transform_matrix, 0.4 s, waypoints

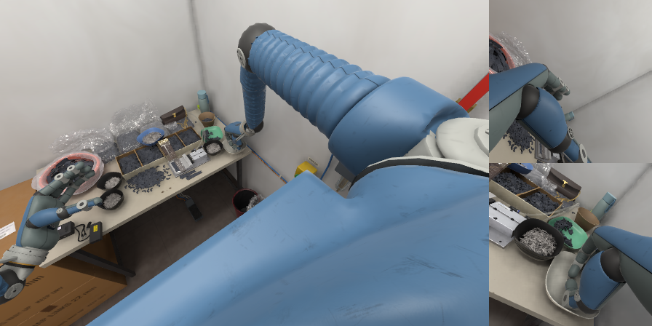R 770 -483 9, 7 0 -100, 100 -2 7, 0, tips 30 58 176, 33 92 179, 11 70 119, -19 65 106. L 682 174 290, 8 -99 13, -100 -8 -3, 154, tips 26 17 196, 37 -167 199, 7 -168 200, -22 -169 194. Camera 86 -47 816, 51 -39 -77, -60 -80 0
right matrix: 0.023 0.997 0.073 0.770 1.000 -0.023 -0.003 -0.483 -0.001 0.073 -0.997 0.009; gripper: 0.000; thumb: 0.030 0.058 0.176; index: 0.033 0.092 0.179; middle: 0.011 0.070 0.119; ring: -0.019 0.065 0.106
left matrix: -0.038 -0.996 0.076 0.682 0.124 -0.080 -0.989 0.174 0.992 -0.028 0.127 0.290; gripper: 0.154; thumb: 0.026 0.017 0.196; index: 0.037 -0.167 0.199; middle: 0.007 -0.168 0.200; ring: -0.022 -0.169 0.194

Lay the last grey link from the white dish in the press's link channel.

right matrix: 0.034 0.997 0.069 0.771 0.999 -0.033 -0.006 -0.483 -0.004 0.069 -0.998 0.005; gripper: 0.001; thumb: 0.030 0.061 0.176; index: 0.033 0.089 0.179; middle: 0.011 0.070 0.120
left matrix: -0.039 -0.996 0.076 0.682 0.125 -0.080 -0.989 0.173 0.991 -0.030 0.128 0.290
